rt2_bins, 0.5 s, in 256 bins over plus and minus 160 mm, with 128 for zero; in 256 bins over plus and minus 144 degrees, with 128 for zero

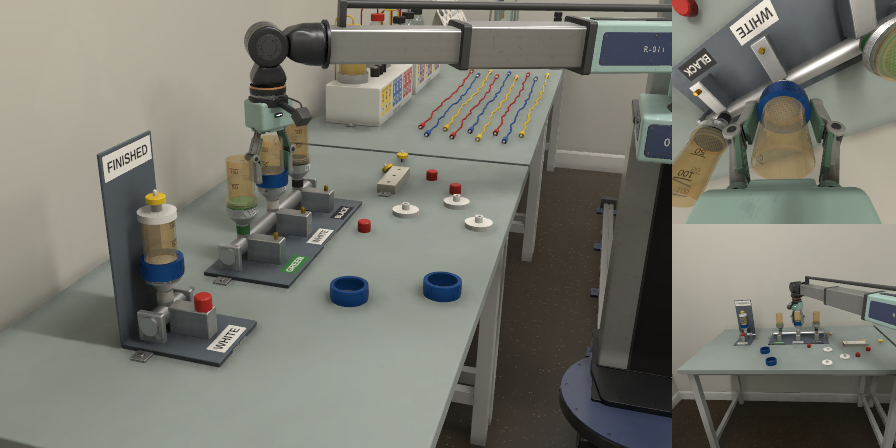R 510 -763 123, 0 0 -100, 89 -45 0, 59. Base. Camera 1717 -230 560, -88 -30 -38, -32 95 0

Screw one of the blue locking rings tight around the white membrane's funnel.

0 128 127 128 128 128 71 111 128 128 128
